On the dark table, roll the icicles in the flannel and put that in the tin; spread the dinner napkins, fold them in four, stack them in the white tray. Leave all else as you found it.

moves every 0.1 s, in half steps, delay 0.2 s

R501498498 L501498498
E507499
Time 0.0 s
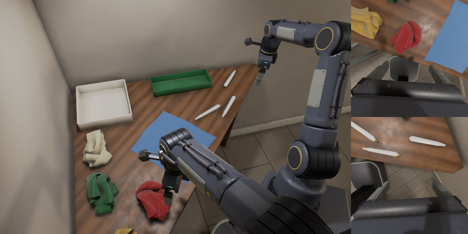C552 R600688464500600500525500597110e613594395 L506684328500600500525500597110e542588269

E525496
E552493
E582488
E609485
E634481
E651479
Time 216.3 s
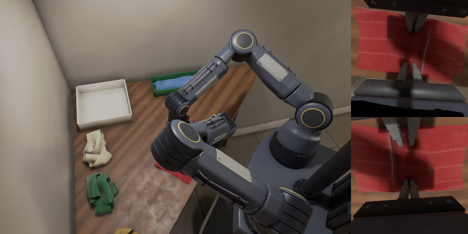C552 R511720390506600496454500411005e563632438 L533720379478597511546500589012e506617323

hold
hold
hold
R504486503 L502504499500500500518
R506472506
R513468518495502503500
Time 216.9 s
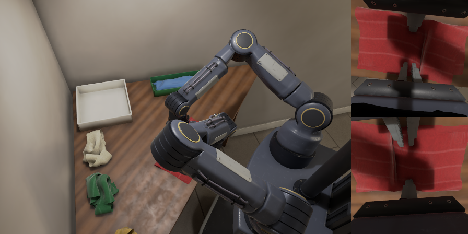C552 R511720390506600496454500411000e563632438 L533720379478597511546500589011e506617323

R523470533485502506500
R534478548476500511500
R542484559473500513500
R546488561468502513500e605520581
R548490553469502515500e610530573
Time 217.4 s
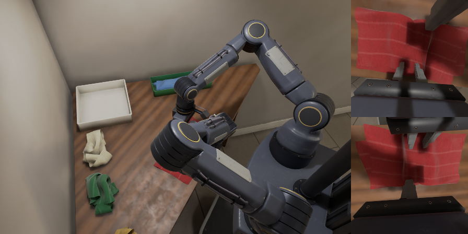C552 R516713399500599484454485412000e574628448 L533720379478597511546500589028e506617323

R561496530473502517500e608524556
R572504505478502517500
R576508480483502519500
R575512467487502519500
R564514466490502515500
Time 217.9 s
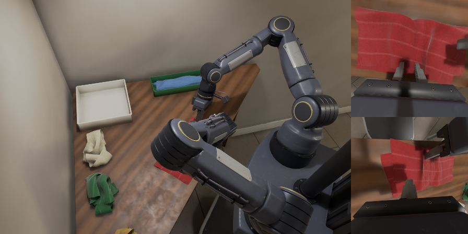C552 R533712408484590460457457420000e604632465 L533720379478597511546500589028e506617323

R544512475492502509500
R528514484494500506500
R514518492
R505518497500500500500
R503518496
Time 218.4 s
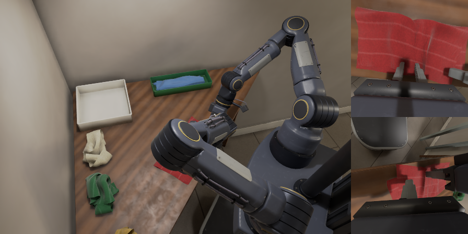C552 R546716401474585453462447425000e620633468 L533720379478597511546500589028e506617323

hold
R501502497
R502500499
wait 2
R504500507
R508500514
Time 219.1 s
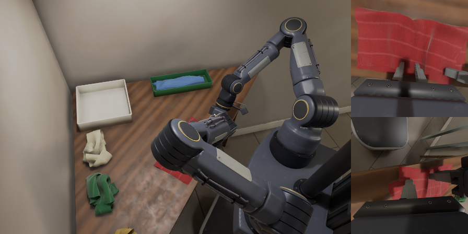C552 R546719401474585453461447425000e619635468 L533720379478597511546500589028e506617323

R510500517
R510500517
R510500517
R507500517
R505500509
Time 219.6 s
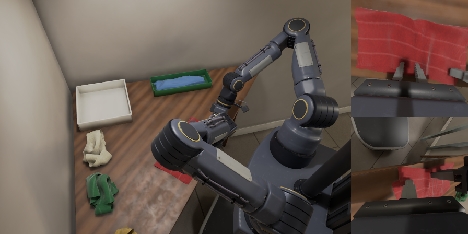C552 R548719405474585453462447425000e624636469 L533720379478597511546500589028e506617323

hold
hold
R505488497
R512478493
R525482484
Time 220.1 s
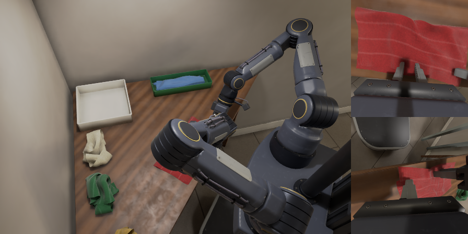C552 R549719407474585453461447425000e626636469 L533720379478597511546500589028e506617323

R537494477
R530504481
R518512487
R507514496
R500512500
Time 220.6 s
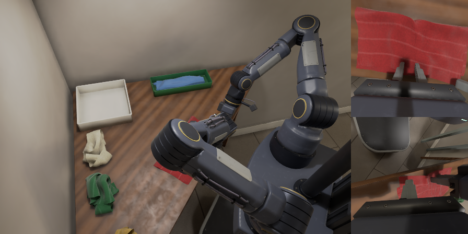C552 R556717403474585454461447425000e630631467 L533720379478597511546500589028e506617323

R494508506
R491502508
R490500510 L502504499
R488500511
R488500511
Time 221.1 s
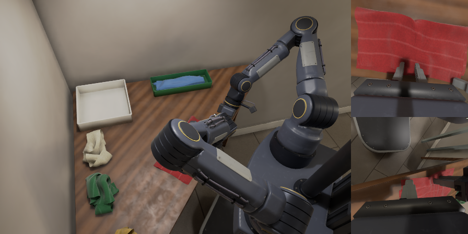C552 R555719404474585453461447425000e629634468 L533720379478597511546500589028e506617323

R490500510e499512503
Re498510501
R498500501
hold
hold
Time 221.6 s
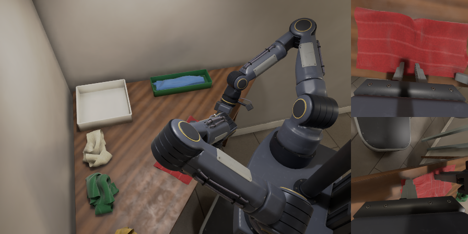C552 R553719407474585453461447425000e629635468 L533720379478597511546500589028e506617323

hold
R499492498 L502498499
R497484499 L502492499
R499480498 L501486497
R500482500 L501486497
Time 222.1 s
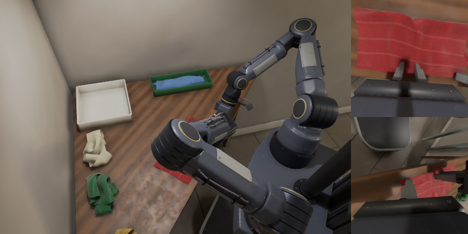C552 R552718407474585453461447425000e629634468 L533719379478597511546500589028e506617323

R500488500 L501492497
hold
hold
hold
hold
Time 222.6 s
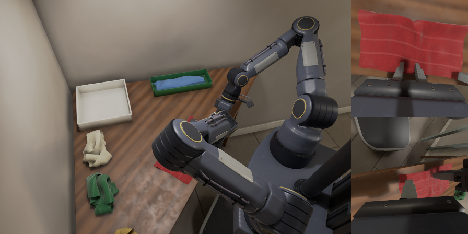C552 R552715407474585453461447425000e630633468 L533717379478597511546500589028e506615322

R501500497 L502498499
R500500496
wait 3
R487496501503500496540 L501500497500500500518
R469492506506498494540
R450490512508496491540 L500498500500498500500
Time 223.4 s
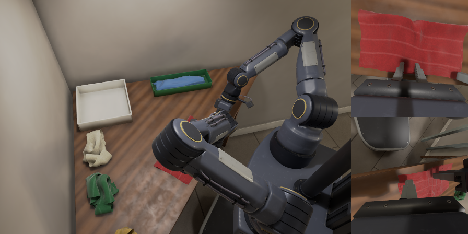C552 R551715407475585454461447425000e630633468 L533717379478597511546500589028e506615322

R429486517510496485540
R419484516512496484540 L500498500500498500500
R418484509513496483540
R428490490519498485540 L502498499
R436494467524498486540e393486457
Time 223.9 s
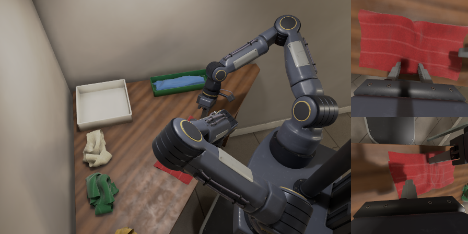C552 R534712411487591461458459419000e611632466 L533717379478597511545500589046e506615322

R445500446529498486528
R453504437532498487500 L501500497500498500500
R456504435532500487500
R460506437528500489500
R472514454519498494500 L502500499
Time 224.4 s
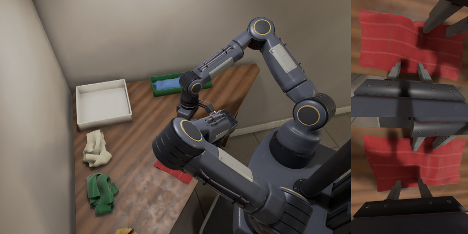C552 R516712398503599487455490411046e575627447 L533717379478597510544500590046e507615323

R484522468510498497500 L503502501
R493526483503500498500 L503506501
R497526490 L501510502e492514502
R500524496 L502512499
R502518499 L502512499
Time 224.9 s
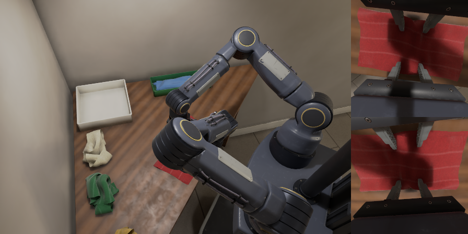C552 R511718390507600497456500410046e563630437 L533719379478597510544500590046e506617323

L502508499
R503504501
hold
hold
R502504499500500500497 L502504499500500500497
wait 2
R503504501500500500496 L502504499500500500508
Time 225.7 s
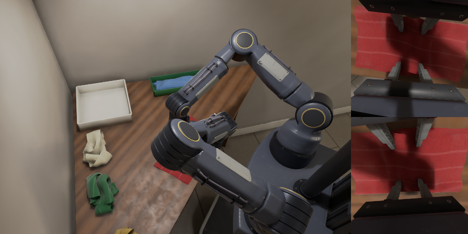C552 R511720390506600497456500410046e563631437 L533720379478597511544500590046e506618324

L501504497500500500497
R503504501500500500497
hold
R503504501499500498497 L502504499500500500496
hold
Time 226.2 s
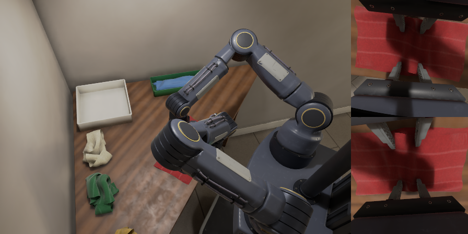C552 R511720390506600497455500410039e563630437 L533720379478597511544500590044e506618324

R504504500500500500497 L502504499500500500497
hold
R502504499500500500497 L501504497499500498497
hold
R503504501499500498497 L502504499500500500497
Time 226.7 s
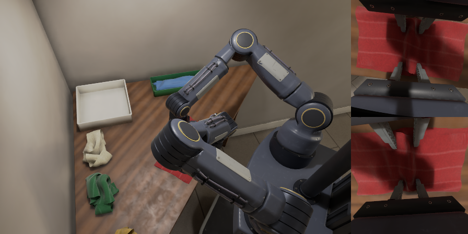C552 R511720390506600497455500411034e563630437 L533720379478597511544500590037e506618324

hold
R504504500500498500497 L502504499500500500497
hold
R502504499500500500497 L501504497500500500497
hold
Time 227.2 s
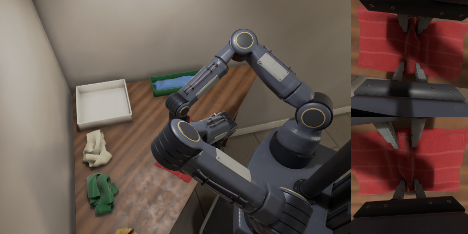C552 R511720390506600497456500410025e563630437 L533720379478597511544500590029e506618324

L502504499500500500497
hold
hold
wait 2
R503504501499500498496 L501504497500500500496
Re498512505
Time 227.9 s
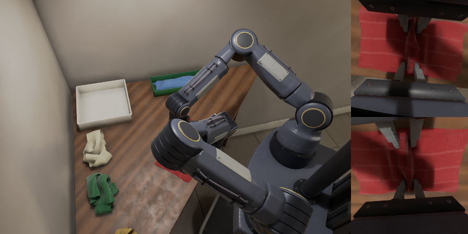C552 R511720390506600497456500410022e563630437 L533720379478597511544500590024e506618324

R503504501500500500500 L502504499499500498496
hold
R503504498500500500496 L502504499500500500496
hold
R502504499500500500496 L502504499500500500496
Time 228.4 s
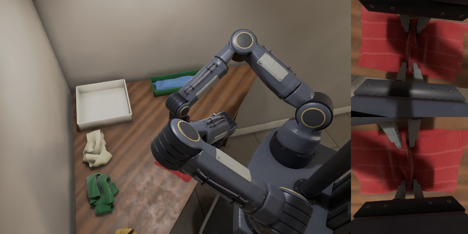C552 R511720390506600497456500410019e563631438 L533720379479597511544500590017e506617324

hold
R503504501499500498497 L502504499500500500497
hold
R503504501500500500497
hold
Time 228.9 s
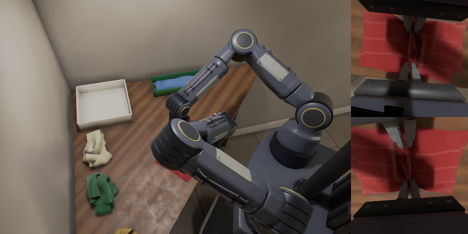C552 R511720390506600497455500411007e563631438 L533720379478597511544500590008e506617324

L500506500500500500497
hold
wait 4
R502492499 L502494499
R503480498 L502480499
R503468498 L502470499
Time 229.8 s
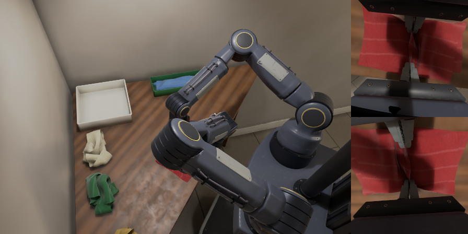C552 R511720390506600497455500411003e563631438 L533720379478597511545500590002e506617324

R502464499500500500497 L502466499
R503468501 L502468499
R502474499 L502474499
R502484499500500500505 L502484499
hold
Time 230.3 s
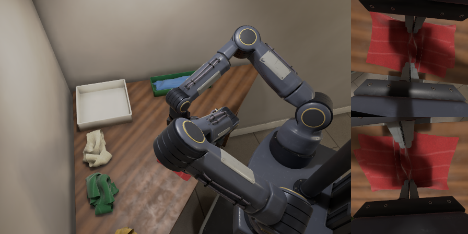C552 R511712390506600497455500411002e565626438 L533712379478597511544500590002e508611320

hold
hold
hold
hold
hold
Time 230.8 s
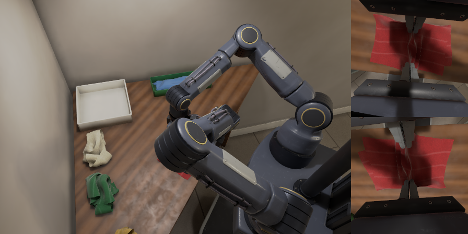C552 R511711390506600497455500411003e565626437 L533711379478597511545500590002e508611319

hold
hold
hold
R501498502
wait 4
R502484499 L502484499e499498489
R502466499 L502466499
R502452499 L500452500
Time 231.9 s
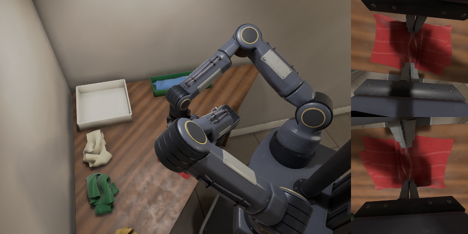C552 R511710390507600497455500411003e566625438 L533709379478597511545500590002e508611319

R502446499 L500446500
R500442500 L500444500
R499442503500502500500e512482500 L497442499500504500500e510480469
R498442505500510500500 L495444498500510500500
R498444508500514500500 L492444498500514500500
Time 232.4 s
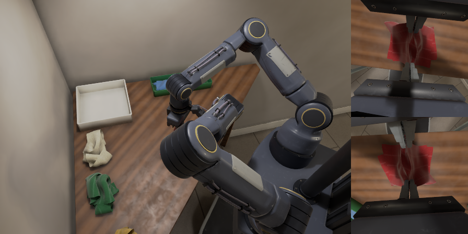C552 R511697390506600497455500411003e568620437 L533697379478597511545500589002e512605313

R496446509500516500500 L489446497500516500500
R496450514500520500500 L486450499500518500500
R494458515500524500500 L481458499500524500500
R495468516500528500500 L478468498500530500500e491508468
R494476517500532500500 L477476499500532500500e486514471
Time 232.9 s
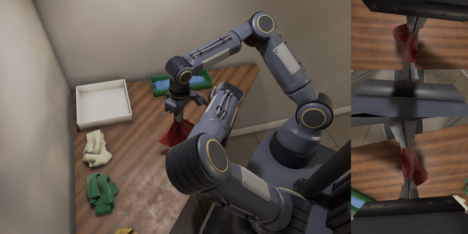C552 R510683393506600496442500419003e572614436 L529682379480597514558500581002e515600303

R493478520500534500500 L475480500500534500500e489516472
R493480520500534500500 L473482501500534500500e488518475
R493484520500534500500 L471484502500534500500
R494488517500534500500 L470488503500534500500
R494490517500534500500 L468492504500534500500
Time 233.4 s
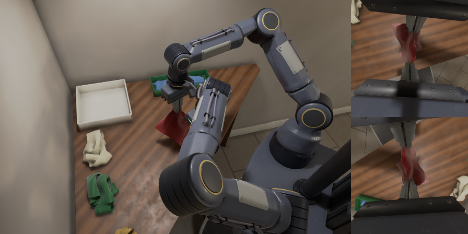C552 R508676399504600494420500440003e575610436 L522676379486597520580500559002e512603294

R492492518500534500500 L468494504501534502500
R494496517500532500500 L470496503501532502500
R495496512500524500500 L477496504500524500500
R498496508501516502500 L486496503500516500500e487520501
R500498504 L494498501
